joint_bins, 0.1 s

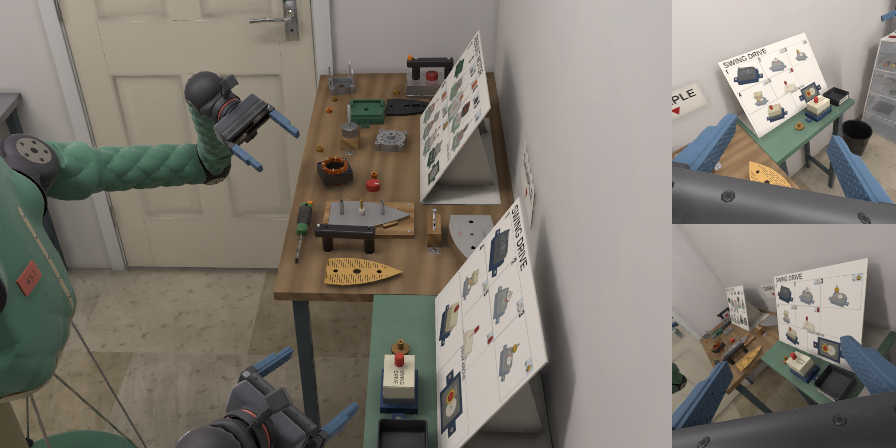R joints 29 56 13 110 -74 70 -8, 710 -487 317, 61 76 -22, 71 -65 -27, 110. L joints 51 43 -19 138 -117 73 5, 635 135 317, 69 -67 -29, -72 -60 -35, 92. Torso joints 504. Base. Camera 757 -1246 1151, -1 80 -60, 100 -3 -5

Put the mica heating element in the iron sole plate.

128 128 128 128 128 128 128 255 130 124 121 126 118 137 140 176 128 128 128 128
